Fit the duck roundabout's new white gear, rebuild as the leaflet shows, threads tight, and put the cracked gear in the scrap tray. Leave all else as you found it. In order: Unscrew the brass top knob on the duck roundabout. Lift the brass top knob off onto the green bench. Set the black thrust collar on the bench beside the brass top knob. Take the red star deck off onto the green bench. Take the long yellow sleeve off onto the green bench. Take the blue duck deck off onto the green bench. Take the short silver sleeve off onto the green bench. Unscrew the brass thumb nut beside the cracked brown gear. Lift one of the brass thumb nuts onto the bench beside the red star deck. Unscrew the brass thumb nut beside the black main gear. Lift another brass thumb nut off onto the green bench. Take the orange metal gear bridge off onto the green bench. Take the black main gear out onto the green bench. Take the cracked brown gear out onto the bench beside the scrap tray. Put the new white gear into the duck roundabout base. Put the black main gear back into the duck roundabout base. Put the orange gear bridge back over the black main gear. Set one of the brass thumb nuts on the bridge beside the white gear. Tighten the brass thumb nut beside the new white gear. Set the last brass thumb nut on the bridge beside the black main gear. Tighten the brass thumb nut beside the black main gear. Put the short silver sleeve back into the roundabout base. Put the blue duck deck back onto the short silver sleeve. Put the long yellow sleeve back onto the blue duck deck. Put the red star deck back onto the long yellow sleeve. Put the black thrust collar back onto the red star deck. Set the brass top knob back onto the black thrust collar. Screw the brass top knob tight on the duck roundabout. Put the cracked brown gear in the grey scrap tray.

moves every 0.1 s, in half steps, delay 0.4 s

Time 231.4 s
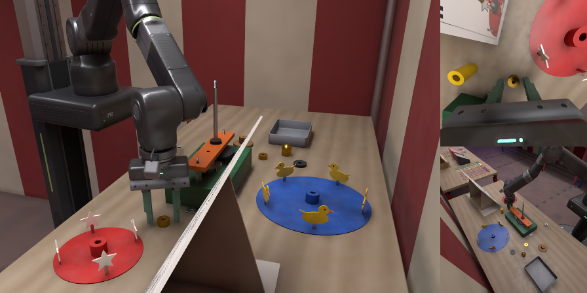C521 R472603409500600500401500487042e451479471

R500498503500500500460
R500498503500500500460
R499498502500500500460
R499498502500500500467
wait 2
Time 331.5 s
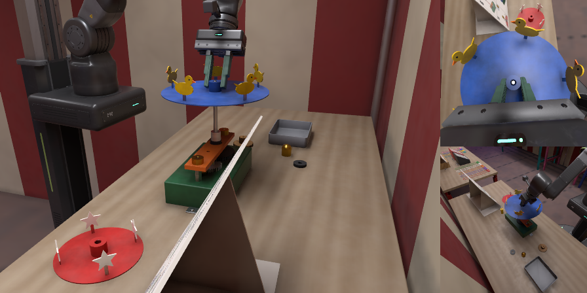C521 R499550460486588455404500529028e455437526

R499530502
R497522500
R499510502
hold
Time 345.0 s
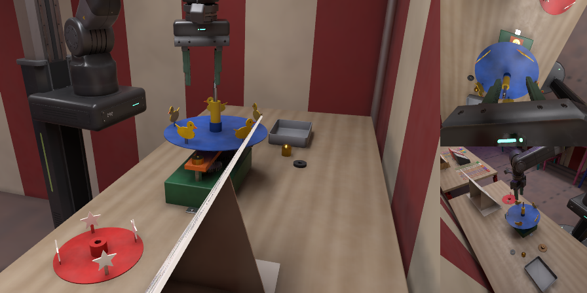C521 R489543443500600507400500493052e445440506

R442548427491492498500
R442548427493494500500
R444550428
R445552430496500499500
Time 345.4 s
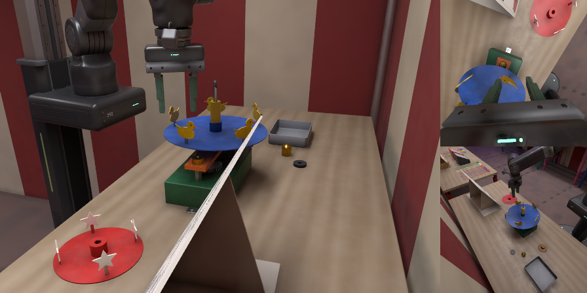C521 R477554427500600502401500486052e443445495

R444554431497502500500
R444556434500504500500
R447558434500508500500
R449560435502510501500
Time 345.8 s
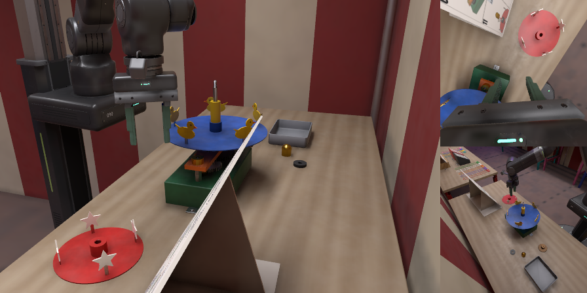C521 R465565411500600498401500483052e440454483

R452562440503508500500
R458566449503508500500
R471562466
R486552485
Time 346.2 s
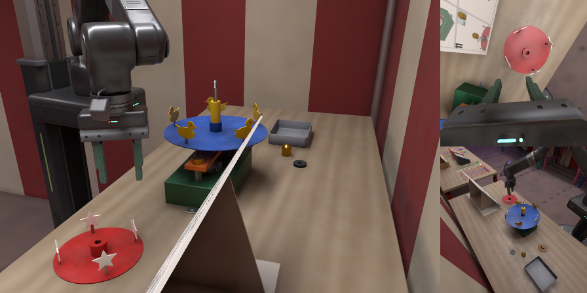C521 R454577396500600498401500487052e436468470

R495534496
R499514502
hold
hold
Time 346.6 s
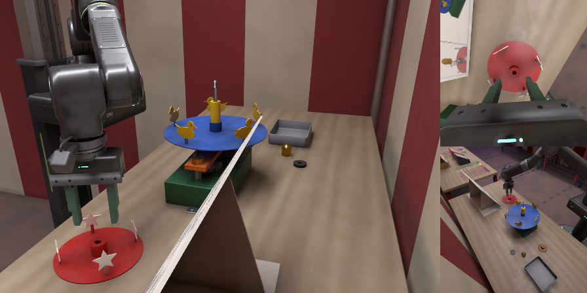C521 R446591386500600501400500491052e434481462

hold
hold
hold
R500496503
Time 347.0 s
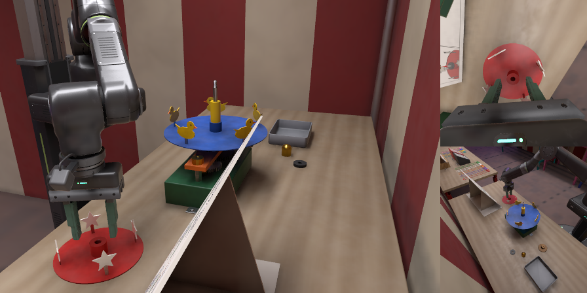C521 R446595386500600500400500491052e434482461

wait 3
R500516503
R500532503
R500538503
R499532502
R498518503
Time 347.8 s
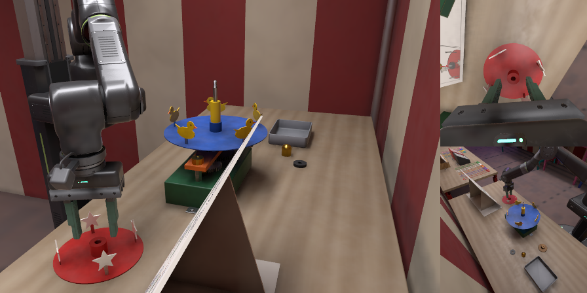C521 R446596386500600500400500491052e435483461

R499504502
hold
hold
R499498504500500500460
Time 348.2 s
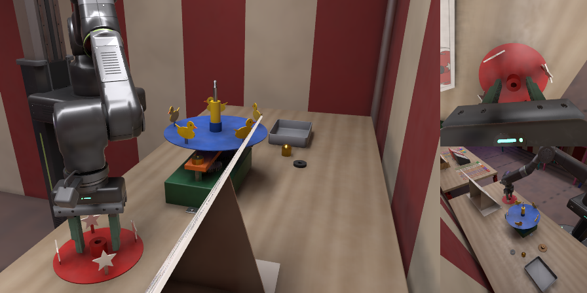C521 R446603386500600500400500491052e435487459

R499498504500500500460
R499498502500500500460
R499498502500500500460
R499498502500500500471
hold
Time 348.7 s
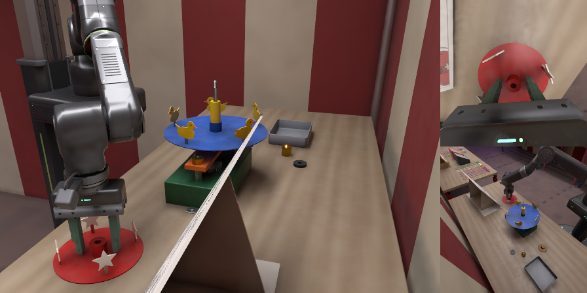C521 R446603386500600500400500491050e435487459

hold
R500492503
R500484503
R500468503
R502452507500502500500
R513432522503504500500
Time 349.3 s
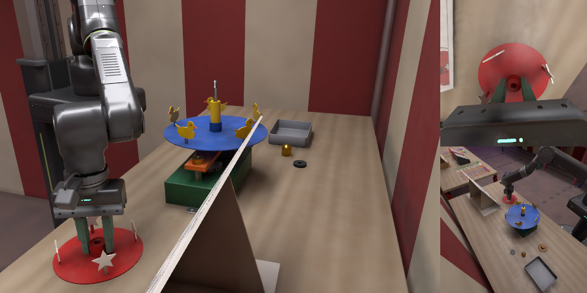C521 R446603386500600500400500491029e435487459

R525420541506504499500
R534414552507504500500
R536414559509504502500
R538414560509506502500
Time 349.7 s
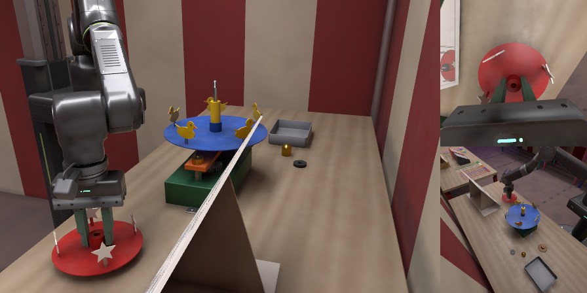C521 R447596387500600501400500492029e435480462

R539416561509506502500
R542420564507504500500
R546424566507502500500
R547426567506502499500
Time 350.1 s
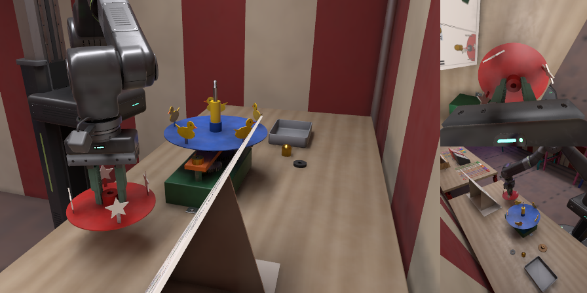C521 R454578398500600506400500495029e437466472

R548430570506502499500
R551434573
R552438574
R554440575
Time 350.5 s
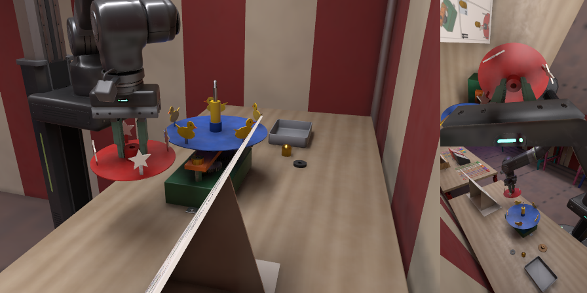C521 R463562411499599511400500498029e439454483

R552440574503502500500
R552442574
R554446575500500500500
R556456579496496499500
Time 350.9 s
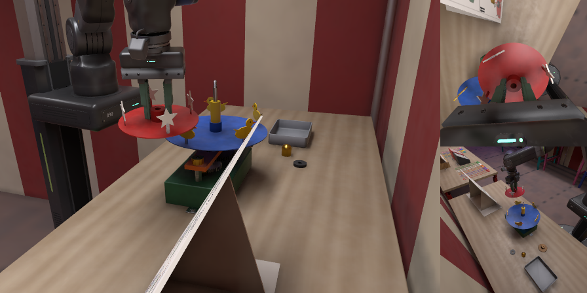C521 R474548426500599512400500499029e441445495

R556468582490494500500
R555484580486494499500
R550496574484492498500
R535512553488494499500
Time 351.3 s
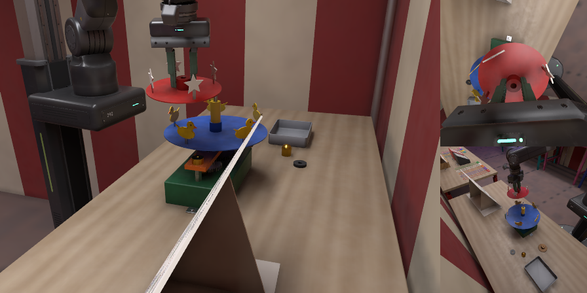C521 R486537442500599512400500499029e442437508

R519520531493496500500
R508516513
hold
hold
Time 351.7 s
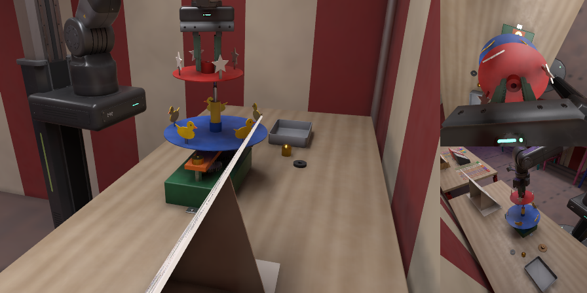C521 R497535458500600502400500494029e444433519

R497498500
hold
hold
hold
